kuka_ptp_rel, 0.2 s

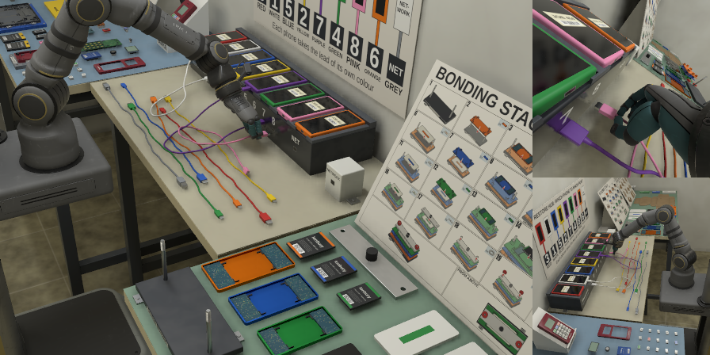R joints 33 24 23 106 -64 48 125, 505 -197 28, 26 0 -97, 0 -100 0, 0, tips 15 32 91, 16 45 92, 5 36 59. Torso joints 473. Base. Camera -146 -1436 802, 41 74 -54, 88 -47 2

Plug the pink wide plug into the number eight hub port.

PTP_REL {A1 0.00, A2 -0.79, A3 -0.20, A4 0.78, A5 -0.61, A6 -1.18, A7 1.38}
GRIP(0.2)
